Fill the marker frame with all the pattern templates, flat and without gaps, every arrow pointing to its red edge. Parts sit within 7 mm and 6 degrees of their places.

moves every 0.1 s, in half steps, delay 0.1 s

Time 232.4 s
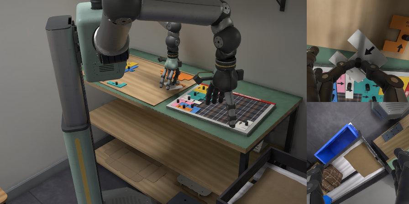C529 R549636474501600500480500598126t500425645i523574647m500574647r477574647e477544456 L519697665499600500557501582007t500514644i523422645m500489646r477423645e475595716

L548500452497414500500
L546498453499414499500
L546498453500414500500e548510463
Re504504502 L546500453499414499500e549508459
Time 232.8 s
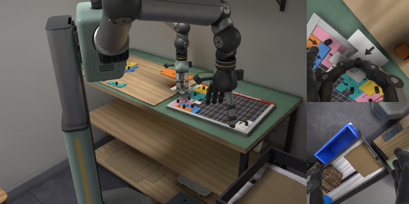C529 R549636474500600500480500598126t500425645i523574647m500574647r477574647e477544456 L530698654499600498495502600007t500514644i523422645m500489646r477423645e487598709

L549498453499412499500
L548498454497412500500
L548496452499414499500e545510452
L546500453499414499500e548496446
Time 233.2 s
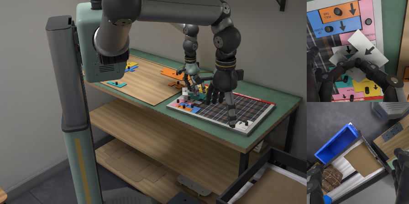C529 R549636474501600500480500598126t500425645i523574647m500574647r477574647e477545456 L542698643501600497434503575007t500514644i523422645m500489646r477423645e497600700

L546498456499418499500e542496449
L542498457499422499500e537508451
L535498464499434499500
L527498474499448499500
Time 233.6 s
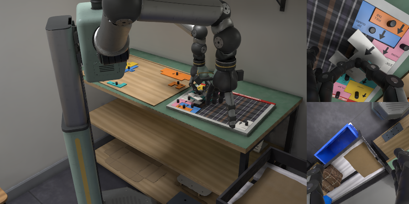C529 R549636474500600500480500598126t500425645i523574647m500574647r477574647e477545455 L552698633503600499403503525007t500514644i523422645m500489646r477423645e506601689

L520506481500462497500
L512516486500474497500
L504522493500486500500
L500526500
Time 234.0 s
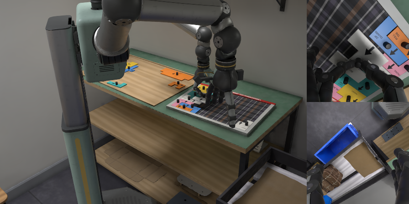C529 R549636474501600500480500598126t500425645i523574647m500574647r477574647e477545456 L556700629504600500400504499007t500514644i523422645m500489646r477423645e509604683

L499528501
L497524503
L496516501
L497506500
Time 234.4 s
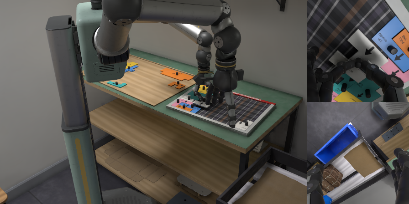C529 R549636474501600500480500598126t500425645i523574647m500574647r477574647e477545456 L556706629503600500400503498007t500514644i523422645m500489646r477423645e510607682

L499500501
hold
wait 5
L496498501500498500500
L494500503
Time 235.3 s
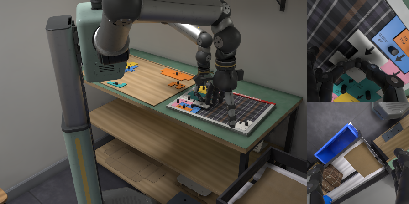C529 R549636474500600500480500598126t500425645i523574647m500574647r477574647e477545456 L556707629503600500400503498007t500514644i523422645m500489646r477423645e510608682

L494502503
hold
L496502501
L496504501
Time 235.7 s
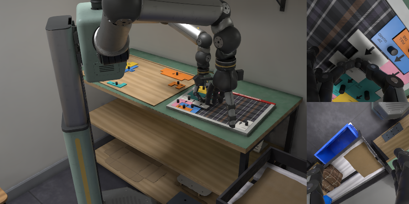C529 R549636474500600500480500598126t500425645i523574647m500574647r477574647e477545456 L556707629503600500400503497007t500514644i523422645m500489646r477423645e510608682

L497506500
L499506501
L497504503
L496502504
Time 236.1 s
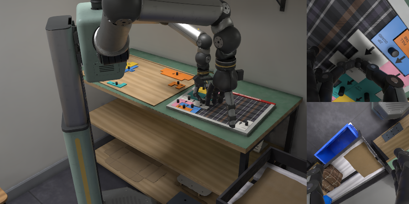C529 R549636474500600500480500598126t500425645i523574647m500574647r477574647e477545456 L555709629503600500400503497007t500514644i523422645m500489646r477423645e510609682

L496502504
L497502503
hold
hold
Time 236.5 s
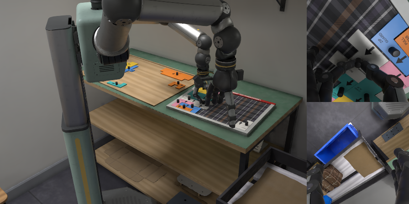C529 R549636474500600500480500598126t500425645i523574647m500574647r477574647e477545456 L555709630503600500400503497007t500514644i523422645m500489646r477423645e509610682

hold
Lt500489495m500518491
Lt500501500m500501500
Lm500499500
hold
Lt500501500
Lm500500499
Lt500505500i500498499m500496500r500498499
Lt500508500i500487493m500492499r500488494
Li500486492r500483491
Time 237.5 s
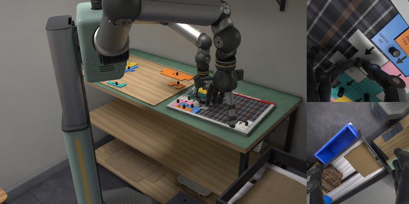C529 R549636474500600500480500598126t500425645i523574647m500574647r477574647e477545456 L555709630503600500400503497016t500518645i523421645m500485647r477422645e509610682

L496500501t500504500i500484490m500496500
Lt500501500i500487491r500487491
Lt500499500i500490493r500490492
L499484501i500493494
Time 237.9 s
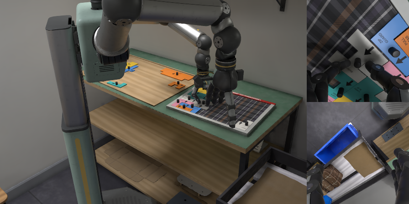C529 R549636474500600500480500598126t500425645i523574647m500574647r477574647e477545456 L555710630503600500400503497026t500523645i523403634m500479647r477404635e509610682

L499458501e504472502
L493450507r500498498
L484464518i500496496
L469482537i500496496r500499499
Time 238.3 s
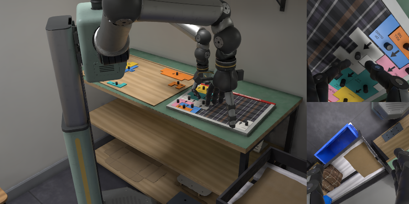C529 R549636474500600500480500598126t500425645i523574647m500574647r477574647e477545456 L554702630504600500400504497025t500522645i523402633m500479647r477398630e509605684

L453494561500500503500i500496496
L439498581
L426500596
L420500601500502500500e415492584
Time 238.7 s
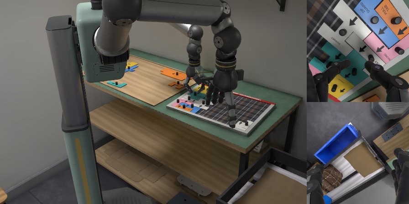C529 R549636474500600500480500598126t500425645i523574647m500574647r477574647e477545456 L544701645503600500400503497025t500522645i523402633m500479647r477398629e501604696

L417500601e410484577
L420498601499502501500i500494494
L421498603
L421498606i500496496
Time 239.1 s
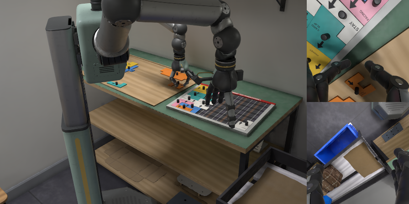C529 R549636474501600500480500598126t500425645i523574647m500574647r477574647e477546456 L526701667503600499400503499025t500522645i523402633m500479647r477398629e479602714

L418500606501502501500i500496496
L420500601e387488533
L420500601i500496496
L421498603501502501500
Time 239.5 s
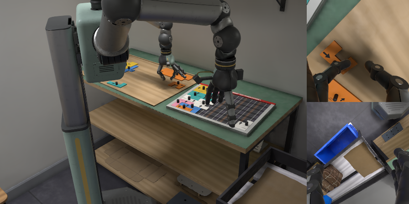C529 R549635474501600500480500598126t500425645i523574647m500574647r477574647e477545456 L508701690502600499400502500025t500522645i523402633m500479647r477398629e453600724

L421500603
L423500604
L421500603i500496496
L421498603500502500500
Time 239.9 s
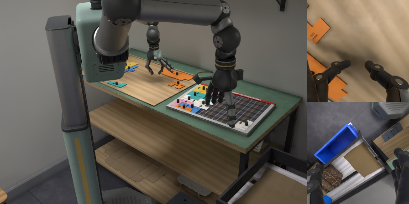C529 R549636474501600500480500598126t500425645i523574647m500574647r477574647e477545456 L491701713501600499400501501025t500522645i523402633m500479647r477398629e427599726

L423498604
L420500604501502501500
L420500604i500494494e449498485
L420498604501502501500e459502486
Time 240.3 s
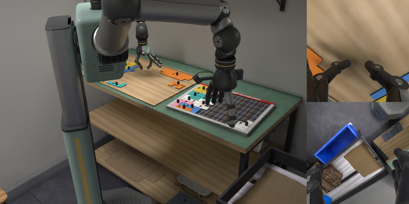C529 R549636474501600500480500598126t500425645i523574647m500574647r477574647e478545456 L473701736501600499400501502025t500522645i523402633m500479647r477398629e410597723

L420498604501502501500i500496496e471500487
L421500603i500496496e485494495
L421500603503502500500e493496498
L426500596i500496496e503500503
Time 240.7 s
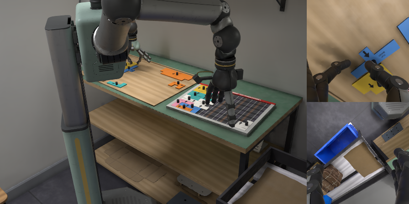C529 R549636475501600500480500598126t500425645i523574647m500574647r477574647e478545456 L456701759501600499400501503025t500522645i523402633m500479647r477398629e403597720

L434500585501502501500e517500506
L449504565e522500506
L465514542e520504506
L478516524i500496496
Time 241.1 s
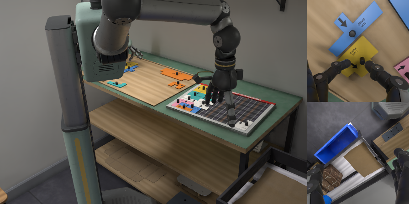C529 R549636475501600500480500598126t500425645i523574647m500574647r477574647e478545456 L443702776500600499400500504025t500522645i523402633m500479647r477398629e405596721

L491506508
hold
hold
Li500496496
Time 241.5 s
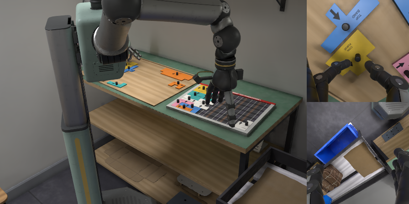C529 R549636475501600500480500598126t500425645i523574647m500574647r477574647e478545456 L441704778500600499400500504025t500522645i523402633m500479647r477398629e407597722

hold
hold
L502498496
Li500496496
L499498496
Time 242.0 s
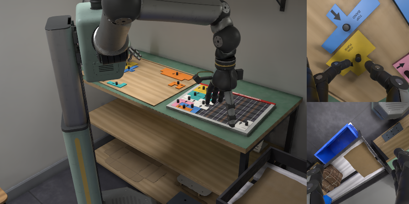C529 R549636475501600500480500598126t500425645i523574647m500574647r477574647e478545456 L441704778500600499400500504025t500522645i523402633m500479647r477398629e407597722

hold
hold
L499506501
L498514504i500496496
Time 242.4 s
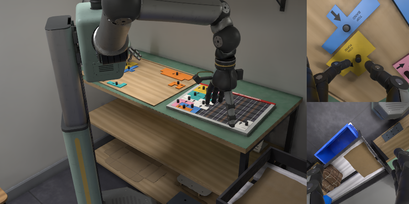C529 R549636475501600500480500598126t500425645i523574647m500574647r477574647e478545456 L441704777500600499400500504025t500522645i523403634m500479647r477398629e407597722

L498522504
L499524501
L497520497
L497512497i500496497
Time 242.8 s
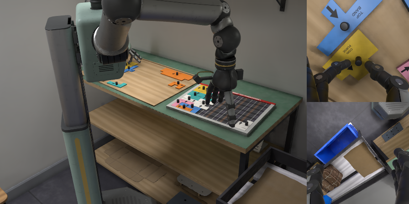C529 R549636475501600500480500598126t500425645i523574647m500574647r477574647e478545456 L441709778500600499400500504025t500522645i523403634m500479647r477398629e410598723

hold
hold
L499498499t500499500i500496496m500502500
Lt500496500m500505500
Lm500505500
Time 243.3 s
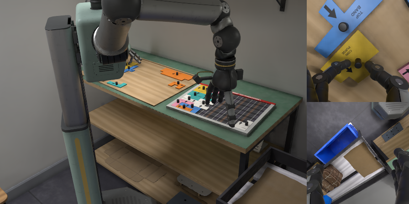C529 R549636475501600500480500598126t500425645i523574647m500574647r477574647e478545456 L441710778500600499400500504025t500522645i523400632m500480647r477398629e411598723

Lt500496500m500505500
Lt500496500m500505500
Lt500496500m500505500
Lt500496500m500505500
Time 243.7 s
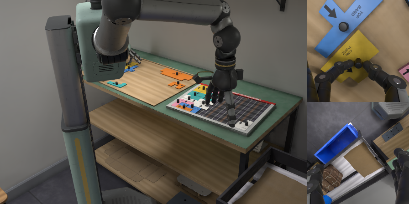C529 R549636475501600500480500598126t500425645i523574647m500574647r477574647e478545456 L441710778500600499400500504015t500518645i523402633m500485647r477398629e411598723

Lt500498500m500502500
Lt500493497i500497497m500513494r500502502
Lt500485493i500500499m500525487r500506505
Lt500478489i500503502m500533480
L499490499i500504503r500506505
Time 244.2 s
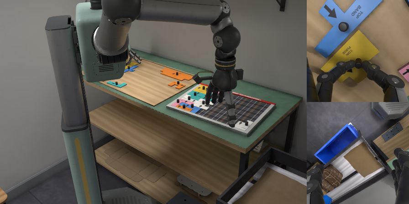C529 R549636475501600500480500598126t500425645i523574647m500574647r477574647e478545456 L441710778500600499400500504009t500515644i523403634m500489646r477399631e411598723

L499480499i500504503r500506505
L499466499i500502501r500507505
L499458499i500501501r500507505
L499454499r500507504
